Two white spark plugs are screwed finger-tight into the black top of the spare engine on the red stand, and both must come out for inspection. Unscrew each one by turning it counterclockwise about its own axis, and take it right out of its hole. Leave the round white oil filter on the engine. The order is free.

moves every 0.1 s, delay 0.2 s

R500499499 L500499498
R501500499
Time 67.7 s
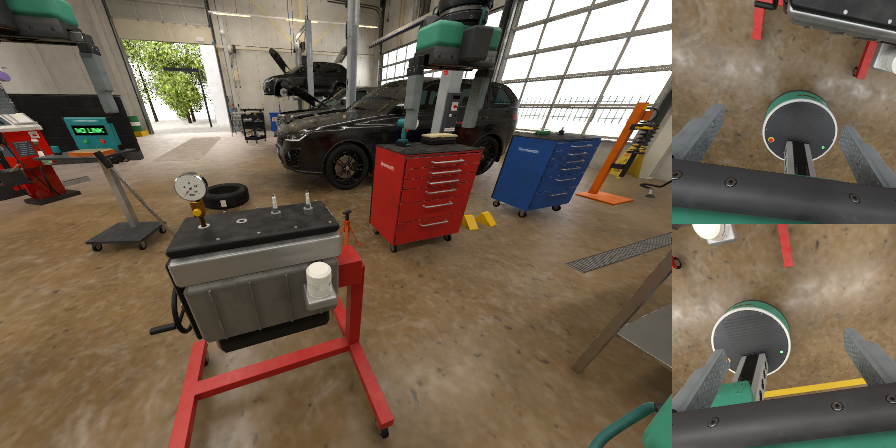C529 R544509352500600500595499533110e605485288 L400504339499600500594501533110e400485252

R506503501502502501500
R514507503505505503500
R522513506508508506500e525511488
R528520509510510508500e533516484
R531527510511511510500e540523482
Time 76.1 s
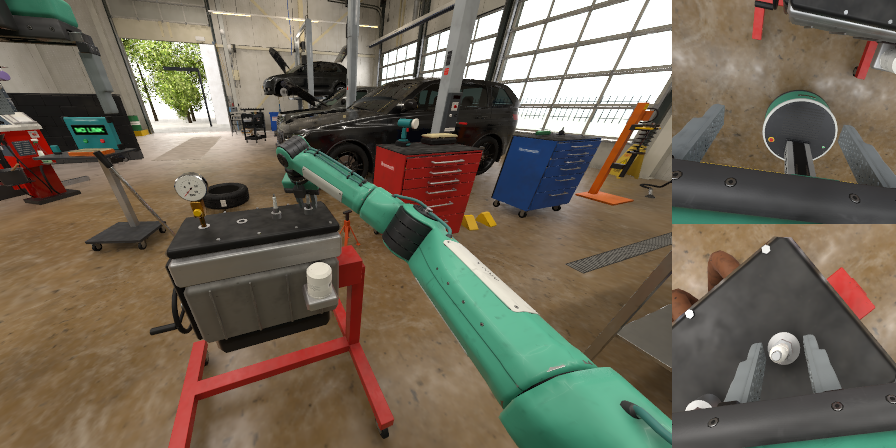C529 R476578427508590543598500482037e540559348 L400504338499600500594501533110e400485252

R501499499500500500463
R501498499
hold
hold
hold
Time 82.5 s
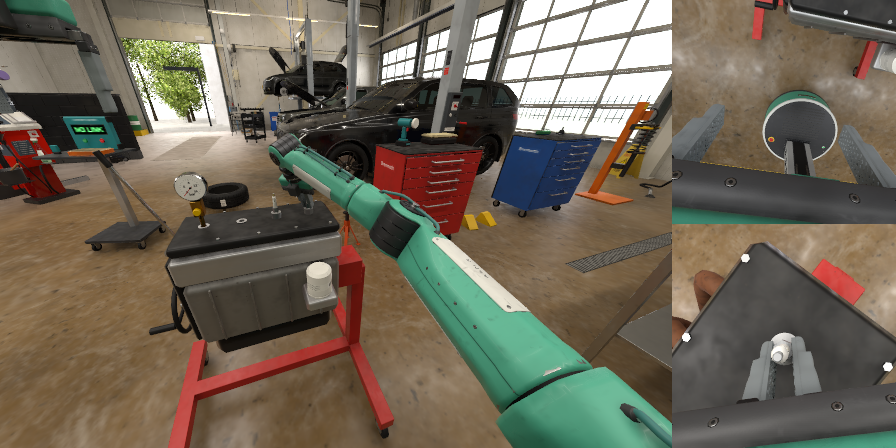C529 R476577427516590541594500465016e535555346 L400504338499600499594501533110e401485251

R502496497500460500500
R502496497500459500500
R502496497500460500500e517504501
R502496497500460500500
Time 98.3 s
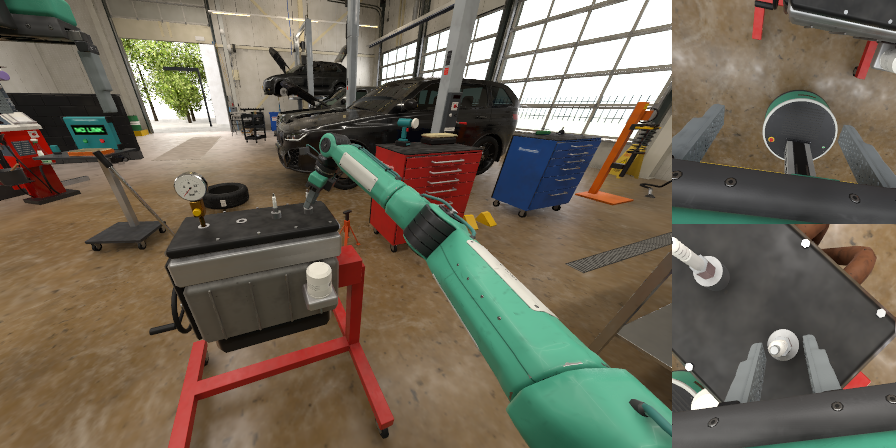C529 R476576427460590516537500593037e551559349 L400504338499600500594501533110e400485252

R499499498499554500500
R498499498500554500500e477489499
R498499498500555500500
R499499499500554500500
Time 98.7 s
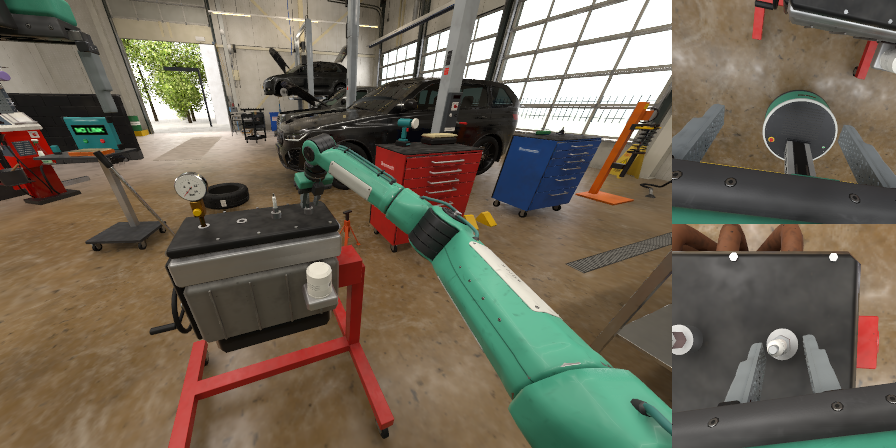C529 R476576427482590539591500542037e554561350 L400504338499600500594501533110e400485252

R499500500500551500500
R500501500500543499500
R501501500500534499463
R502501499501521500500
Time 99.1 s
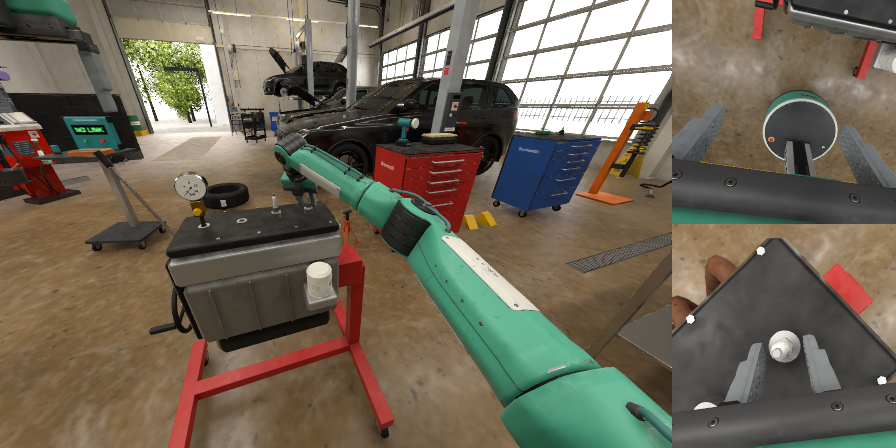C529 R476577427514590541595500467037e538555347 L400503338499600500594501533110e400485252

R502500499501510500500
R502499499500502500500
R501499499500497500500
R501499499500489500500
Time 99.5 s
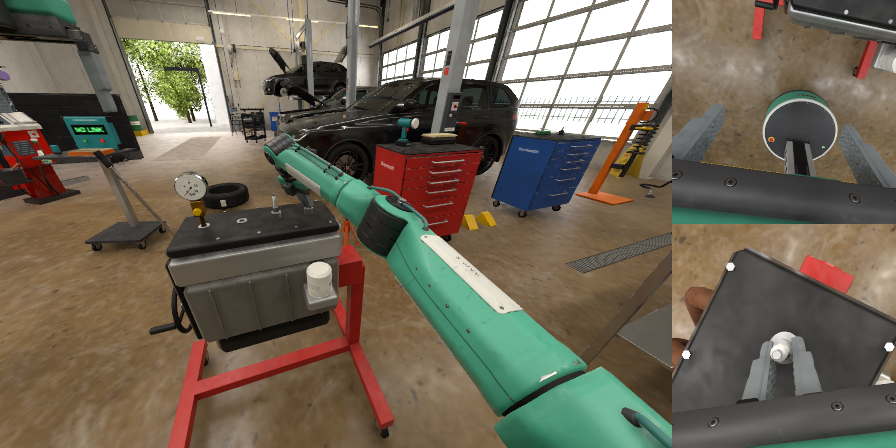C529 R476577427525590536582500443016e525552343 L400503338499600500594501533110e400485252

R501498498500481501500e524506509
R501498498500473500500
R501497498500466500500
R501497498500462500500e536508507 L501499498
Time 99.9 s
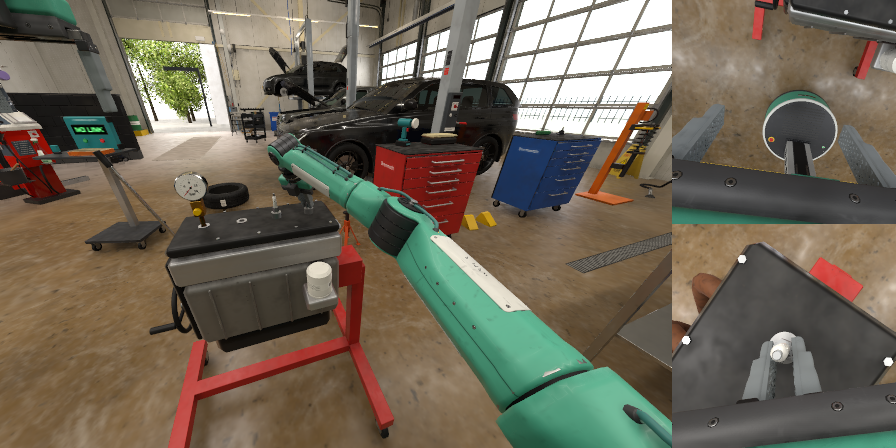C529 R476577427517590540592500460016e532554345 L400504338500600500594501533110e400485252

R502497498500460500500
R502497498500460500500
R502497498500459500500
R502497498500459500500
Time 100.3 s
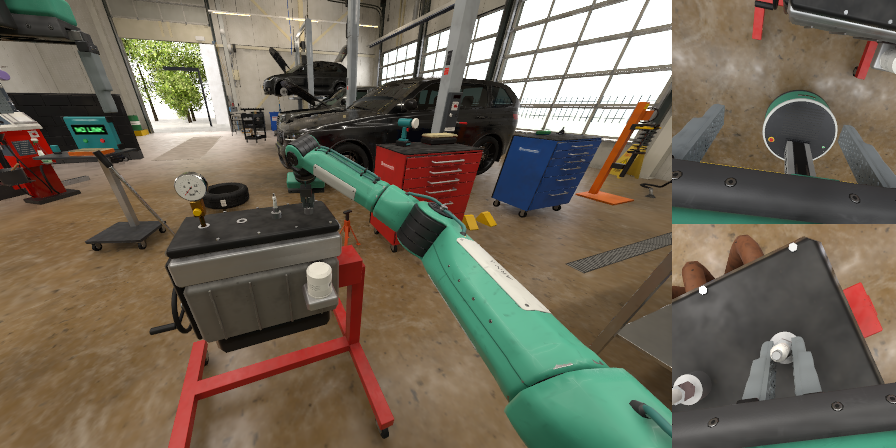C529 R476577427493590543599500515016e548558349 L400504338499600500594501533110e400485251

R502497498501460500500
R502497498501460500500
R502497498500460500500
R502497499500461500500
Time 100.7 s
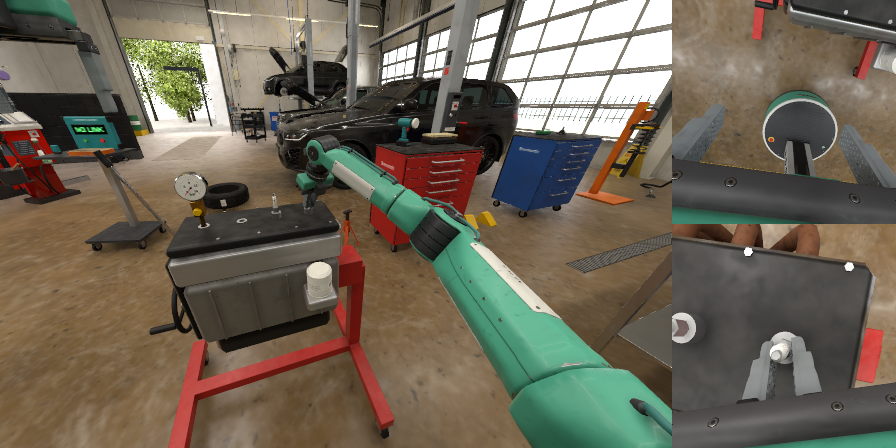C529 R476577427470590532573500568016e555561350 L400504338499600500594501533110e400485251

R502498499501463500500
R502498499501469500500
R502499499501477500500
R502499499501486500500
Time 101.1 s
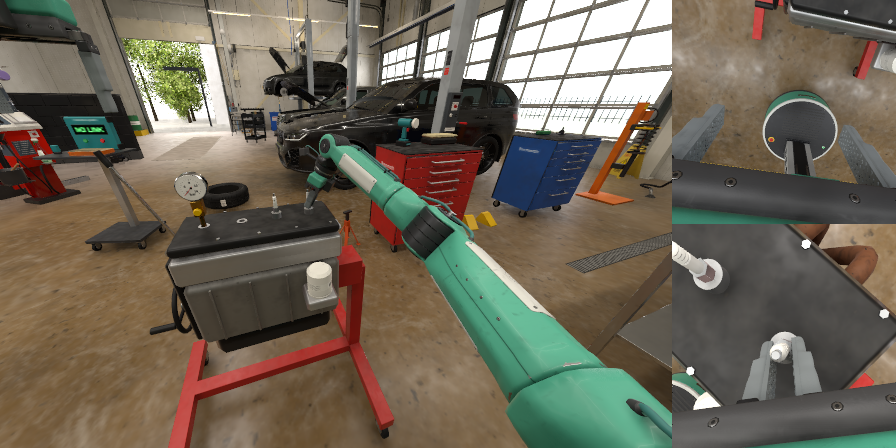C529 R476577427457590511526501597016e551560349 L400504338499600500594501533110e400485252

R502499499501494500521
R502499499500500500500
R502499499500505500500
R501498498500515500500e514505502
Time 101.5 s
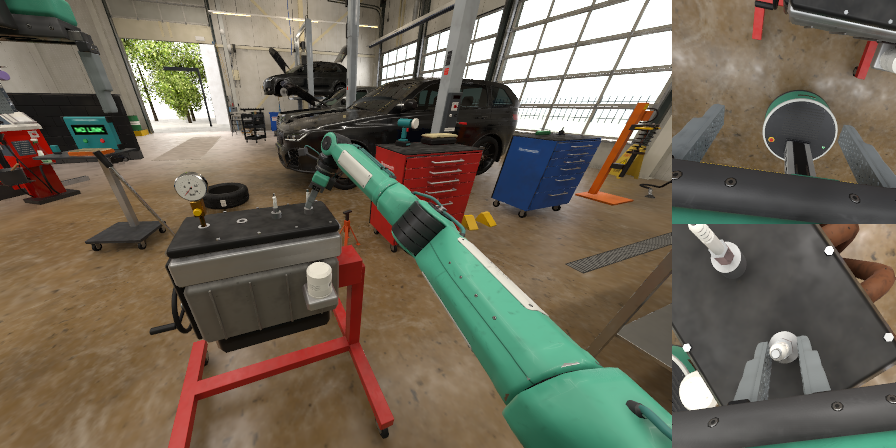C529 R476577427456590504509500600035e545557349 L400504338499600500594501533110e400485252

R502497498500527500500
R502497497500538500500
R501498497500547499500
R499498497500552500500
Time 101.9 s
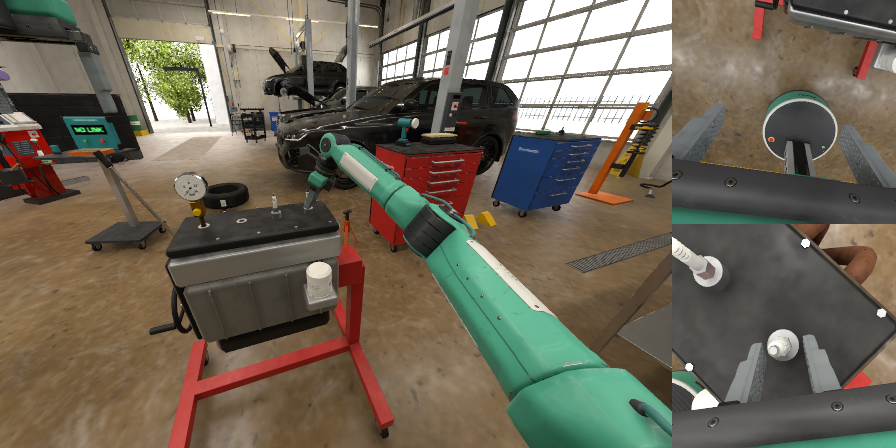C529 R476577427459590516537500593037e551559349 L400504338499600500594501533110e400485252

R498498498500554500500e491492499
R499499498500555500500
R499499498500554500500
R499500499500553500500
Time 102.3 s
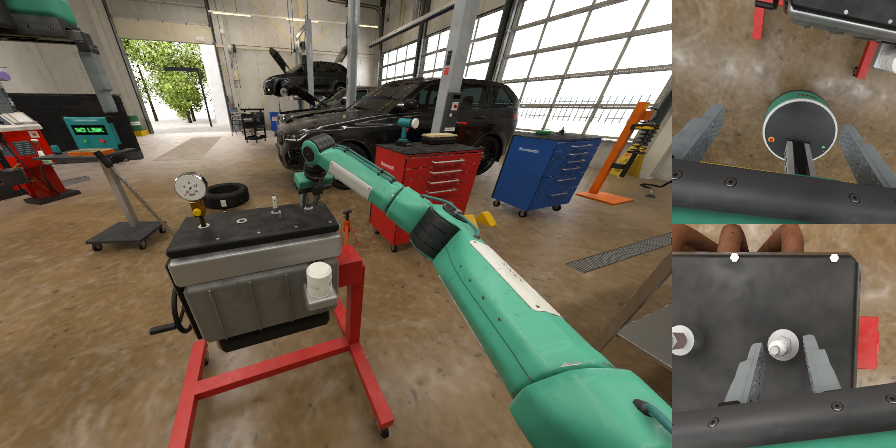C529 R476576427486590541595500532037e552558350 L400504338499600500594501533110e400485252

R499501500500551500500
R500501500500544500500
R501501499500534500463
R502501499500521500500
